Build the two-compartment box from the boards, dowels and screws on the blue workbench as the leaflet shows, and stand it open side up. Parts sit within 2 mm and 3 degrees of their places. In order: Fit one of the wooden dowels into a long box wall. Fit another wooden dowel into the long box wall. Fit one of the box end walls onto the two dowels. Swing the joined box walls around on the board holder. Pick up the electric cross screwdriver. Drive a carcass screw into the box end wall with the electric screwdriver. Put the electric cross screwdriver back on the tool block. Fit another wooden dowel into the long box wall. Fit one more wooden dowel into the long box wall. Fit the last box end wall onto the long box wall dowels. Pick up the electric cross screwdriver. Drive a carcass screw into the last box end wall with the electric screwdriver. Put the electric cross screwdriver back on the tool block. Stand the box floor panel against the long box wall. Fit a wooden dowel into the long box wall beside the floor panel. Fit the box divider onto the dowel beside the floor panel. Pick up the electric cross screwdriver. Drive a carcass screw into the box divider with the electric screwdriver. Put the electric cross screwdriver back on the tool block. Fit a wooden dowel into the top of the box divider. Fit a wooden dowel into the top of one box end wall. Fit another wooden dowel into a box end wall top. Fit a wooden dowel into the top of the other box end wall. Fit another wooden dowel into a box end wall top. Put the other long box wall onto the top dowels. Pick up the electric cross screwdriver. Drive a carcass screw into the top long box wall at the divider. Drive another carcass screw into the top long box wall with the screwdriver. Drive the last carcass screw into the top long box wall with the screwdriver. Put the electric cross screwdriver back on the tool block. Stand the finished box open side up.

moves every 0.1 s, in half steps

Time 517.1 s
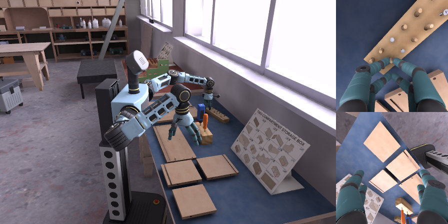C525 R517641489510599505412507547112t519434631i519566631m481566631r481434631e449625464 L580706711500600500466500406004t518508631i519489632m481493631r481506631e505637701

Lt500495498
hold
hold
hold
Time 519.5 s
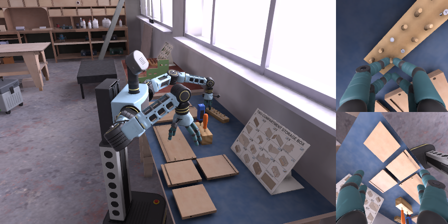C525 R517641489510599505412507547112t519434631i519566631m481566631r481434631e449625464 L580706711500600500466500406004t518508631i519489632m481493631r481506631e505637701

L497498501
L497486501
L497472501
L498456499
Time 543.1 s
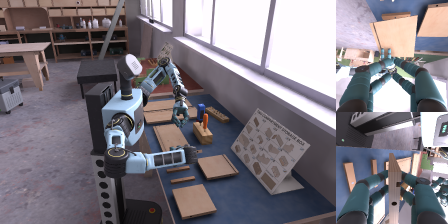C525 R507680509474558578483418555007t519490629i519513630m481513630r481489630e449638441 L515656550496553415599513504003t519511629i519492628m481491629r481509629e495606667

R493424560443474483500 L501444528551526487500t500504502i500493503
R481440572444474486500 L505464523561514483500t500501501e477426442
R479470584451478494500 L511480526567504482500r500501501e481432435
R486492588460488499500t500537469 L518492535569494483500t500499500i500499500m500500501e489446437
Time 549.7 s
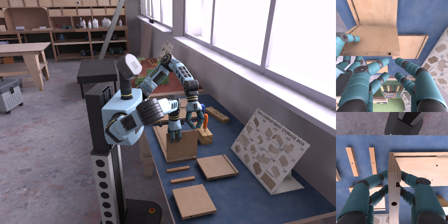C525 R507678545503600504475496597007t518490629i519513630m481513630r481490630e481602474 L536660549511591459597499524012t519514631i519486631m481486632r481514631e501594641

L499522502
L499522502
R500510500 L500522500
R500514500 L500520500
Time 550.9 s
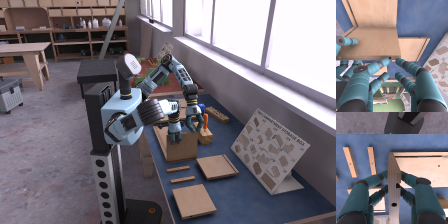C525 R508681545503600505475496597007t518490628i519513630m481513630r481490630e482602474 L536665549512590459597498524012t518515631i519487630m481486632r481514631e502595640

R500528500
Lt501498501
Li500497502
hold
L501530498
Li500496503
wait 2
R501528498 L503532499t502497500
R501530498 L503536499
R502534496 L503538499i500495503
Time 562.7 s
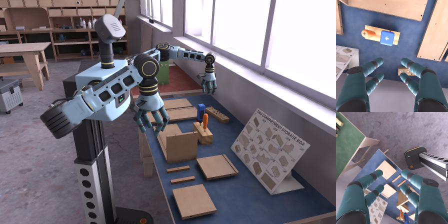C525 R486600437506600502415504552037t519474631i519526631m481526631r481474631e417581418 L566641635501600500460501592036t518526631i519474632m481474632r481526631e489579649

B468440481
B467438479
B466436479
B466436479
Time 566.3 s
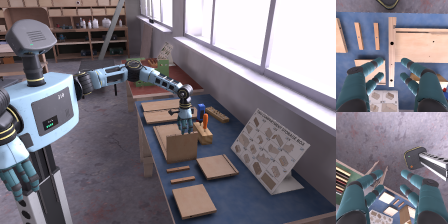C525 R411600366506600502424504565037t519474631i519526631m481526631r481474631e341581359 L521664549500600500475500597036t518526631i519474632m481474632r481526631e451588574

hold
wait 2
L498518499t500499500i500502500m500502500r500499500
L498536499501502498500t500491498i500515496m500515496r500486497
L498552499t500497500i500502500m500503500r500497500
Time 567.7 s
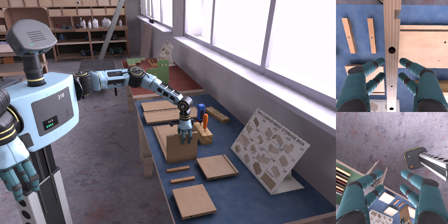C525 R411600366506600502424504565037t519474631i519526631m481526631r481474631e341581359 L522681548501600500476500597030t518523631i519477631m481477631r481523631e454595570

hold
hold
Lt500495500i500505500m500505500r500495500
hold
Lt500495500i500505500m500505500r500495500
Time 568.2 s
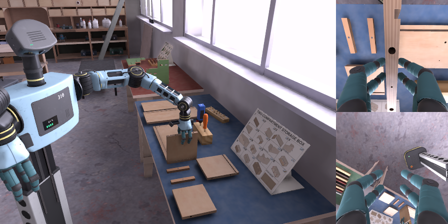C525 R411600366506600502424504565037t519474631i519526631m481526631r481474631e341581359 L522681548501600500476500597022t518519631i519481631m481480631r481519631e454595570

Lt500495500i500505500m500505500r500495500
Lt500495500i500505500m500505500r500495500
Lt500495500i500505500m500505500r500495500
Lt500495500i500505500m500505500r500495500
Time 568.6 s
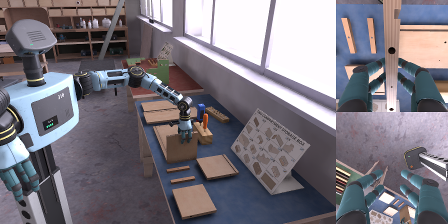C525 R411600366506600502424504565037t519474631i519526631m481526631r481474631e341581359 L522681548501600500476500597013t518514631i519485631m481485631r481515631e454595570

Lt500501500i500501500m500501500r500497500
Lt500483491i500526486m500526486r500474486
Lt500467477i500546462m500546462r500455462
Lt500459465i500551440m500551440r500449439
Lt500461467r500450441
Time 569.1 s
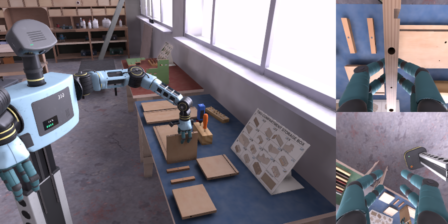C525 R411600367506600501424504565037t519474631i519526631m481526631r481474631e341581359 L522681549501600500476500597007t518511629i519488630m481488630r481511630e454595570

Li500550441
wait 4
L498494499
hold
hold
L470494493500510500500
L440496485500520500500
L415494481500530500500
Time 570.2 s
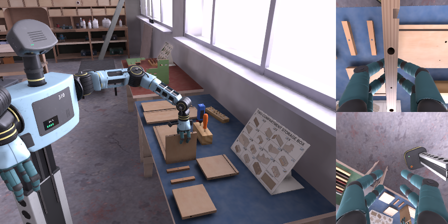C525 R412600367506600501424503565037t519474631i519526631m481526631r481474631e341581359 L519681548501600500480500598007t518511629i519487630m481488630r481511630e452594573

L404494480500534500500
L402494483499536502500
L401496485499538502500t500462469
L402496488501538503500
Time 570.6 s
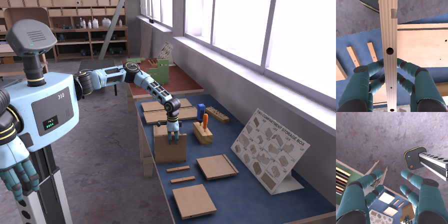C525 R411600367506600502424504565037t519474631i519526631m481526631r481474631e341581359 L505681545502600500496500600007t519510629i519487630m481488630r481512630e445592583

L403496490502540501500
L402496497502540501500e445514547
L402496501500542500500
L401496505499542502500
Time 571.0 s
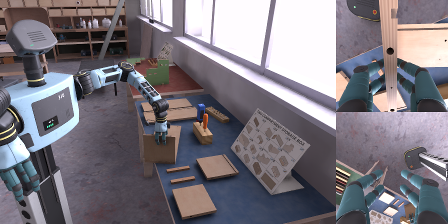C525 R411600366506600502424503565037t519474631i519526631m481526631r481474631e341581359 L488681544502600500519500598007t519510629i519487630m481488630r481512630e435594591

L401496510499542502500
L403496515502544501500
L403496520502544501500e424510539
L404496525502546501500e419506536
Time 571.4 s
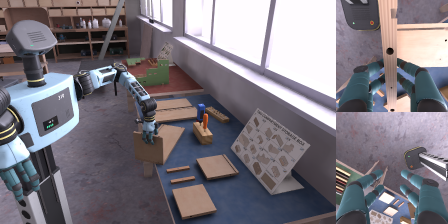C525 R411600367506600502424504565037t519474631i519526631m481526631r481474631e341581359 L472681546501600500541500591007t519510629i519487630m481488630r481512630e423597599

L406496531502548501500e413506530
L409496537502548501500
L413496543502548501500t500463470i500550440m500550442r500450440
L416496550502550501500
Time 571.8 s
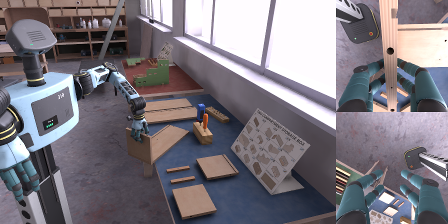C525 R411600367506600502424504565037t519474631i519526631m481526631r481474631e341581359 L459681551501600499560500580007t519510629i519487630m481488630r481512630e407598604

L418498554502550501500
L424496561502552501500e389486503
L428496565502552501500e391482495
L437496570502552501500
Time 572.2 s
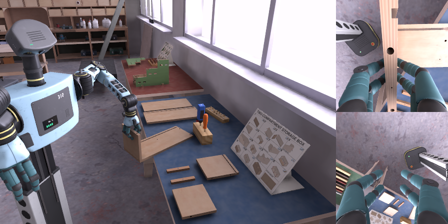C525 R411600367506600502424504565037t519474631i519526631m481526631r481474631e341581359 L445682561501600499581500559007t519510629i519487630m481488630r481512630e389596605

L442496573503550499500
L449496577503550499500
L456496581503550499500
L461496584502550501500
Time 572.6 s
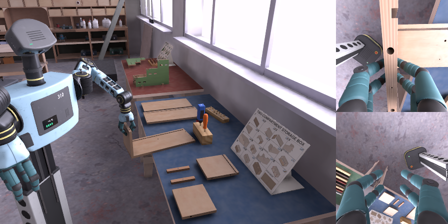C525 R411600367506600501424504565037t519474631i519526631m481526631r481474631e341581359 L437682572501600499593500538007t519510629i519487630m481488630r481512630e375590602

L469496586503550499500e470452484
L478496586503550499500
L484496587503552499500
L492496589503550499500
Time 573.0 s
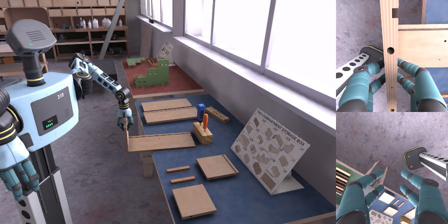C525 R411600367506600501424504565037t519474631i519526631m481526631r481474631e341581359 L433682586500600499599500511007t519511629i519487630m481488630r481511630e371583600

L497496589503550499500
L506496590503550499500e500498500
L510496590503550499500
L518496587503550499500
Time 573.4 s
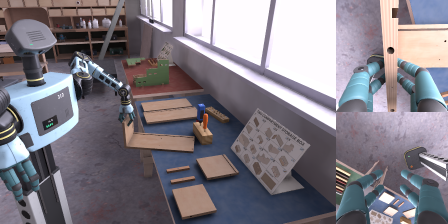C525 R411600367506600502424504565037t519474631i519526631m481526631r481474631e341581359 L433682601500600499599500483007t519511629i519487630m481488630r481511630e371582600

L526494587503550499500
L533494586503550499500e526518512
L539494583503550499500
L543494580502550496500t500463471i500550439
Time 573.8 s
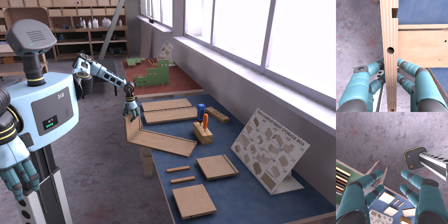C525 R411600367506600501424504565037t519474631i519526631m481526631r481474631e341581359 L437682615499600499590500457007t519511629i519487630m481488630r481511630e376585602

L547494576502550496500
L554494573504550497500
L558494568504550497500
L565494565503550499500e568532510
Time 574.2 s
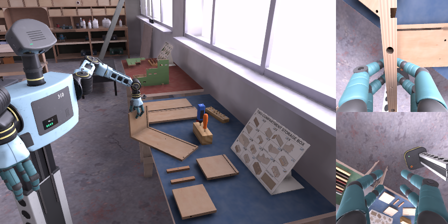C525 R411600367506600501424504565037t519474631i519526631m481526631r481474631e341581359 L447682629499600499573500432007t519510629i519487630m481488630r481512630e385589604

L569494561503552499500
L572494555504552497500t499463472m500549442r500450439
L574494552504552497500
L579494548502552496500
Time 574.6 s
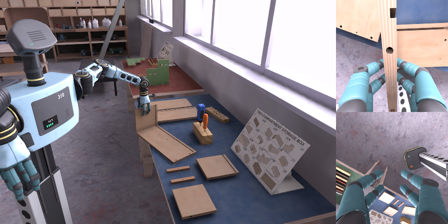C525 R412600367506600501424504565037t519474631i519526631m481526631r481474631e341581359 L459682639499600500552500415007t518510629i519487630m481489630r481512630e399594605

L582494542501552498500
L585494537503552499500
L580494530504548497500
L548492517504530497500
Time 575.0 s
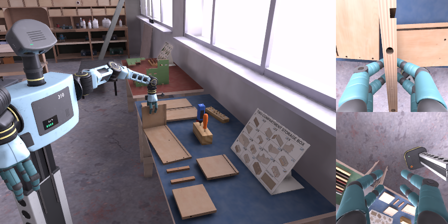C525 R411600367506600501424504565037t519474631i519526631m481526631r481474631e341581359 L471682645499600499531499405007t518510629i519487630m481489630r481512631e418597601

L511492504504510497500
hold
L483492498
hold
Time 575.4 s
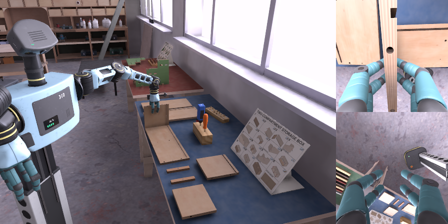C525 R411600367506600501424504565037t519474631i519526631m481526631r481474631e341581359 L474681646500600500525500403007t518511629i519487630m481489630r481512630e420597600

L495494497
hold
hold
hold
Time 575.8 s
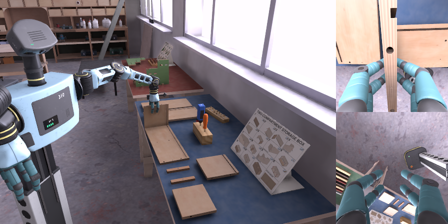C525 R412600367506600501424504565037t519474631i519526631m481526631r481474631e341581359 L474682646499600500525501403007t518511629i519487630m481489630r481512630e420597600

hold
L498492499t500470481i500546457m500544460r500454457
L503494504t500489495i500520490m500519491r500480490
Lt500501500i500499500m500499500r500501500
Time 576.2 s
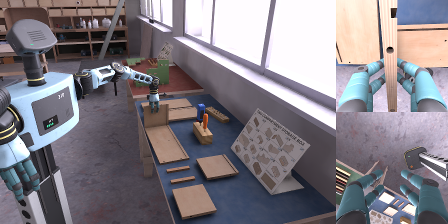C525 R411600367506600501424504565037t519474631i519526631m481526631r481474631e341581359 L474681646500600500525500403008t518511630i519487630m481488630r481512631e420597600

L501490503t500503500i500497500m500497500r500503500
L496462498t500504500i500495500m500495500r500504500
L492430493t500502500i500499500m500498500r500502500
L482398483498508499500t500508501i500493500m500492500r500508500e423478529
